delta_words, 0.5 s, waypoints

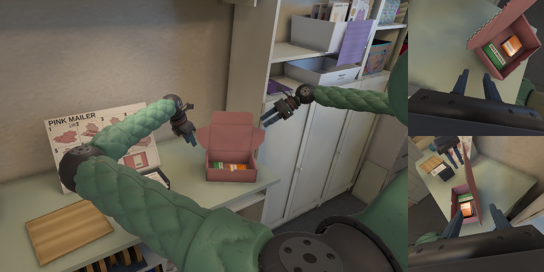R 294 553 1151, -77 64 -3, -1 4 100, 60. L -31 634 1085, 38 90 20, 64 -10 -76, 34. Base. Camera 782, 2 49 87, 100 -4 0

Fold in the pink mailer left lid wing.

R right 0 L left 17 up 1 away 56 tipaway 8 cw 18 tipright 6 close 3 B500500500
